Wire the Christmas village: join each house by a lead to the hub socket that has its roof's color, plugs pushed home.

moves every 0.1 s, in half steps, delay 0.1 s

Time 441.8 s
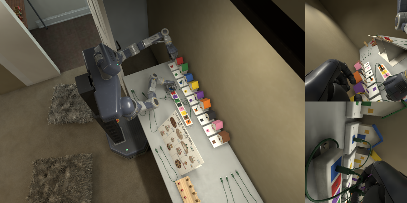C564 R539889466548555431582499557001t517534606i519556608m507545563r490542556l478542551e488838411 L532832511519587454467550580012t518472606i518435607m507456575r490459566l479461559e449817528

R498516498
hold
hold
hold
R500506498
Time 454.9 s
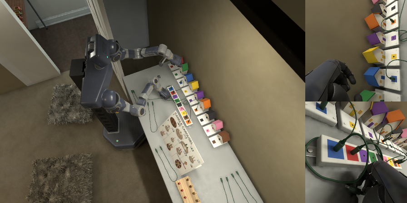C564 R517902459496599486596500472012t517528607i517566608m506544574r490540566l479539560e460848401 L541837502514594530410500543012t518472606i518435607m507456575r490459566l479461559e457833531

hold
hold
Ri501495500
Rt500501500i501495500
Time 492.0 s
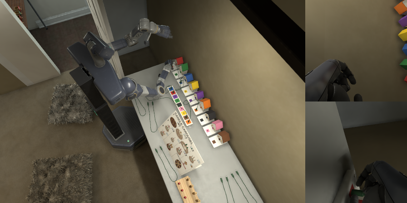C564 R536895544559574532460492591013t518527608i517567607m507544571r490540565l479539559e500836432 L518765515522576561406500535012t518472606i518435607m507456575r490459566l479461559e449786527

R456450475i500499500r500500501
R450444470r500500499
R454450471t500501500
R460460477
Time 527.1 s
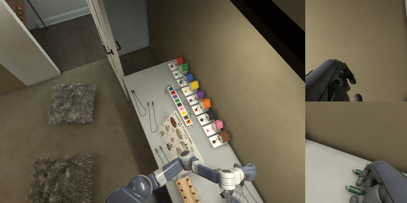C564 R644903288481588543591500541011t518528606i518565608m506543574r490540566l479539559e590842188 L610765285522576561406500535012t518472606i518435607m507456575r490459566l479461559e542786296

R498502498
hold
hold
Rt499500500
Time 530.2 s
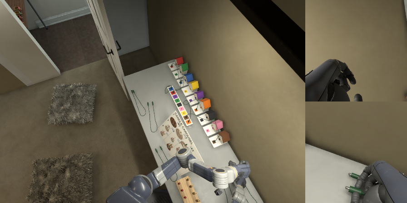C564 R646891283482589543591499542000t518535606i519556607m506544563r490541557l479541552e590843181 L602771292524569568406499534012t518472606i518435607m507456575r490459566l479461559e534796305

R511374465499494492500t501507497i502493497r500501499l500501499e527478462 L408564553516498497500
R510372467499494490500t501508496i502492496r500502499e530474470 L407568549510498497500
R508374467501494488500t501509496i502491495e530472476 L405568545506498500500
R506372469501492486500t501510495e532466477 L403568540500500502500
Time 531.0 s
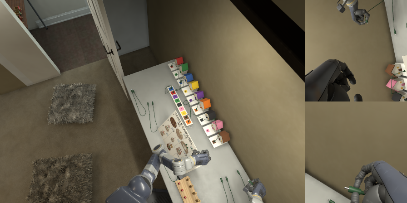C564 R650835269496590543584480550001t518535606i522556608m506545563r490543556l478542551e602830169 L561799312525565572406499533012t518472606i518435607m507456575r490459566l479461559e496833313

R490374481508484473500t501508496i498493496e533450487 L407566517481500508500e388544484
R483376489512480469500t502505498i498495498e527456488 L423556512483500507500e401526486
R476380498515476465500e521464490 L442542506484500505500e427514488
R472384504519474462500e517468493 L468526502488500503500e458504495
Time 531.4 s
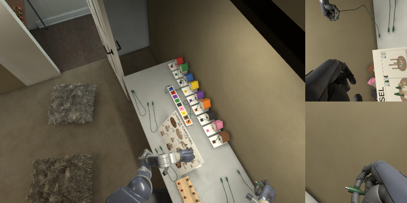C564 R647807267510587548570459559001t518535606i519556608m506545563r490543556l478542551e608822166 L543812315523574563406500534012t518472606i518435607m507456575r490459566l479461559e475841307

R470386504521472464500 L488512501
R470384504522472468500
R468382506522474472500t500506497i500494497
R468380506522476474500t500505498i500495497e523454512
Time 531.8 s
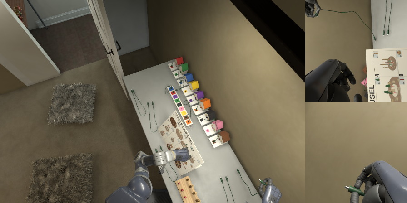C564 R642780268520575564543435563001t519534606i519556608m506545563r490543556l478542551e611815166 L540815315522577560406500534012t518472606i518435607m507456575r490459566l479461559e472842307

R468380506522476476500t500506497i501495497e523450514
R468382506522476478500t500507497i501494496e522452522
R470388506523478482500t501508496i502493496e518456529
R476408506521480486500t501509496i502492496e514462527
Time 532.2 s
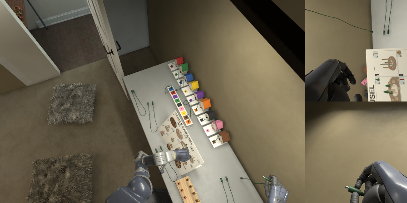C564 R635753271519560578519420556001t518534606i519556608m506545563r490543556l478542551e615806170 L540814315522577560406500534012t518472606i518435607m507456575r490459566l479461559e473842307

R480434504515484489500t501510495i502491495e510472523
R488462501510492493500t501511495i501490494e506486520
hold
R498500498t501509496i501491495
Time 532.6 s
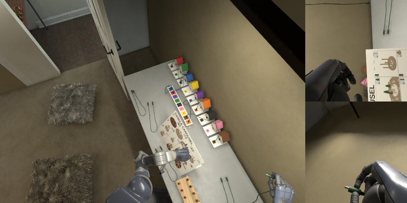C564 R632740272515551585508414550000t518535606i519556608m506545563r490543556l478542551e617803173 L540814315522577560406500534012t518472606i518435607m507456575r490459566l479461559e473842307

Rt500505498i501494497
Ri501495498
hold
Ri501495497 B501502500
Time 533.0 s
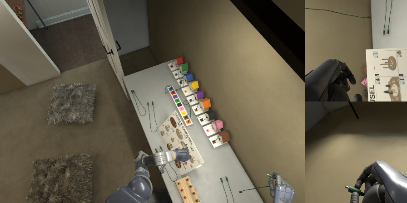C564 R632740272515550585509414550001t518535607i518556608m506545563r490543556l478542551e617803173 L540814315522577560406500534012t518472606i518435607m507456575r490459566l479461559e473842307

B503508502
B505517503
B508526505
B511534506
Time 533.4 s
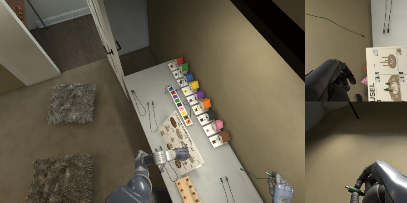C564 R630740276515550585509414549001t518535607i518556608m506545563r490543556l478542551e614803181 L538814319521576561406500533012t518472606i518435607m507456575r490459566l479461559e469842313

B513542508
B514548509
B516553510
B518557510
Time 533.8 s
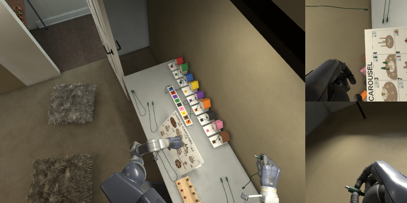C564 R620740299513551585507414550001t518535607i518556608m506545563r490543556l478542551e606803204 L527814340520577561405500531012t518472606i518435607m507456575r490459566l479461559e458842332

B519561511
B519564512
B520566512
B520566512
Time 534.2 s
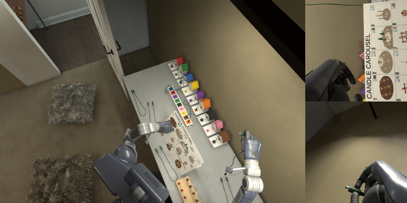C564 R605740330510551586506414550001t518535607i518556608m506545563r490543556l478542551e595803234 L511814367518577562404500528012t518472606i518435607m507456575r490459566l479461559e442842357

B520565512
B519563512
B519560511
B517556510
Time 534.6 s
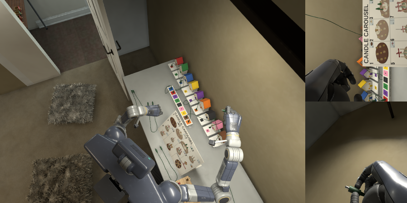C564 R588740361507551586504414551001t518535607i518556608m506545563r490543556l478542551e582803264 L493815395516577562403500524012t518472606i518435607m507456575r490459566l479461559e425842382

B516551509
B514545509
B512538507
B509530506
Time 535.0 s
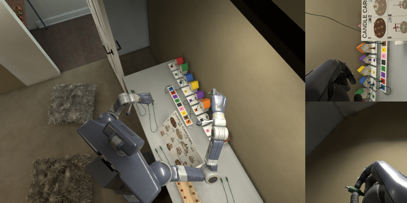C564 R575740385504551586502414551001t518535607i518556608m506545563r490543556l478542551e572803286 L478815416514577562402500521012t518472606i518435607m507456575r490459566l479461559e412842400

B507523504
B505515503
hold
B502504501
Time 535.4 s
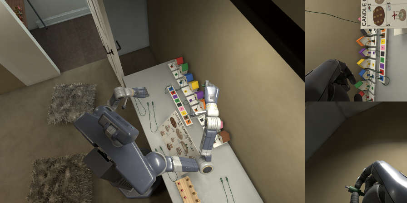C564 R569740394503551586501414551001t518535607i518556608m506545563r490543556l478542551e569803294 L472815424513577563402500520012t518472606i518435607m507456575r490459566l479461559e407842406

B504510502
B509519503
B513527505
B516534506
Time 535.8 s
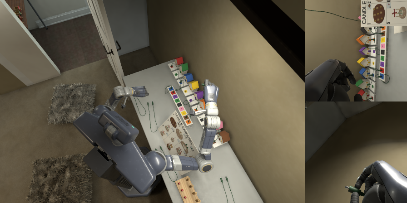C564 R568740398502550587502413550001t518535607i518556608m506545563r490543556l478542551e566803303 L471814428512576563402500520012t518472606i518435607m507456575r490459566l479461559e403842413

B519541507
B522547508
B524551510
B526555511
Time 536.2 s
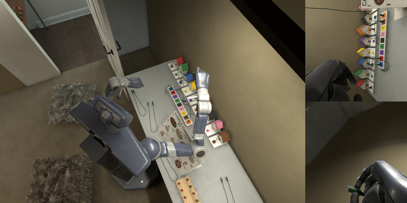C564 R557740422500550586500414550001t518535607i518556608m506545563r490543556l478542551e557803326 L459814449511577563401500517012t518472606i518435607m507456575r490459566l479461559e392842432

B527559511
B528561511
B529562511
B530563511
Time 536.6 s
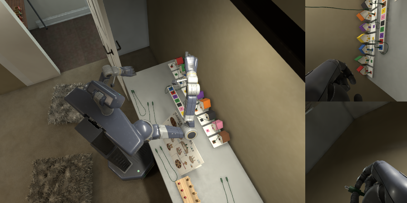C564 R541740452498551586498414551001t518535607i518556608m506545563r490543556l478542551e545803356 L443815476509577564401500514012t518472606i518435607m507456575r490459566l479461559e376842457

B529562511
L498502498 B527559511
B526556511
B525553510
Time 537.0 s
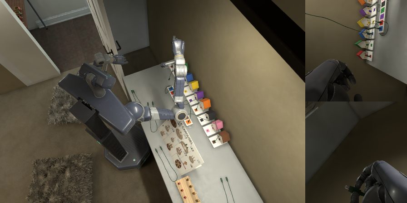C564 R524740483495551586497414551001t518535607i518556608m506545563r490543556l478542551e532803386 L425815503507577564401500511012t518472606i518435607m507456575r490459566l479461559e359842481

B522548509
B519542508
B517535506
B514528505
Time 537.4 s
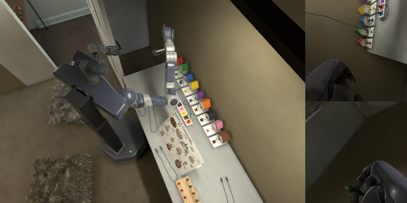C564 R510740506492551586495414551001t518535607i518556608m506545563r490543556l478542551e522803408 L410815524505577564400500508012t518472606i518435607m507456575r490459566l479461559e347842499

B510520504
B506513503
hold
hold
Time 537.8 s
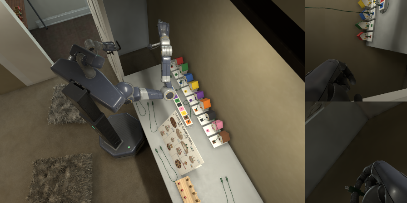C564 R505740515492551586495414550001t518535607i518556608m506545563r490543556l478542551e518803415 L405815531505577564400500507012t518472606i518435607m507456575r490459566l479461559e343842504

hold
hold
hold
hold
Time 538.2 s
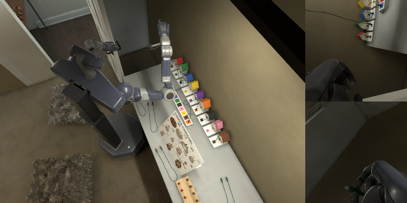C564 R506740513492550586495414550001t518535607i518556608m506545563r490543556l478542551e518803415 L406814530504577564400500507012t518472606i518435607m507456575r490459566l479461559e343842504

hold
hold
hold
hold
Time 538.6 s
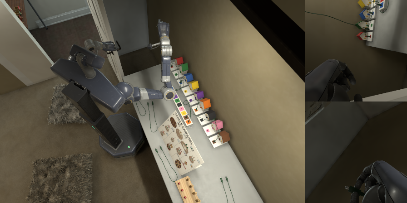C564 R506740514491551586495414550001t518535607i518556608m506545563r490543556l478542551e518803415 L405814531504577564400500507012t518472606i518435607m507456575r490459566l479461559e343842504

hold
hold
hold
R500534496500502498500
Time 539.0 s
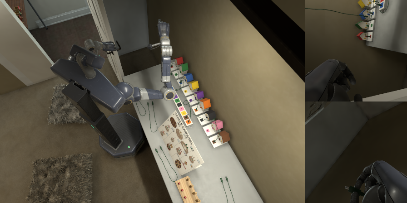C564 R506740514491551586495414550001t518535607i518556608m506545563r490543556l478542551e518803415 L405814531504577564400500507012t518472606i518435607m507456575r490459566l479461559e343842504

R505570490496506496500
R518592471489516491500
R531602454481526483500t500506497i501494497e493540436
R538604445477532482500t500507496i501493496e493530430
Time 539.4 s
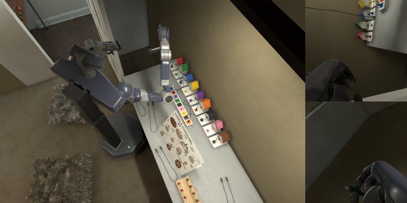C564 R509756510502556583495417556001t518535607i518556608m506545563r490543556l478542551e516814406 L406814531504577564400500507012t518472606i518435607m507456575r490459566l479461559e343842504

R540598441472534480500t501508496i502492495
R540596441471536482500t501509496i502491495
R540594441469538482500t501510495i502490494
R539592439467540484500
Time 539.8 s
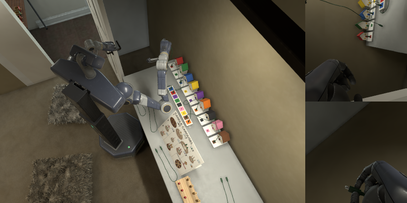C564 R519778497530569566502431572000t518535606i519556608m506545563r490543556l478542551e512821393 L405814530504577564400500507012t518472606i518435607m507456575r490459566l479461559e343842504

R541590439467542484500e491506463
R541588439467542486500e492506469
R539588437467542488500e490508479
R537590437467542488500e489512485
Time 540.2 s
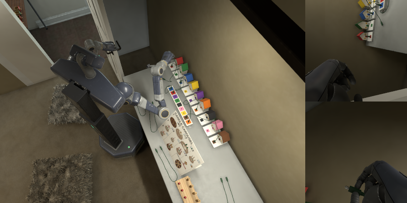C564 R529798482554577534520449584000t518535606i519556608m506545563r490543556l478542551e508825385 L406814531504577564400500507012t518472606i518435607m507456575r490459566l479461559e343842504

R537592439467542490500e489514489
R537594439467542492500e487514491
R537596437467542492500e485516493
R535598437467542492500e486518495
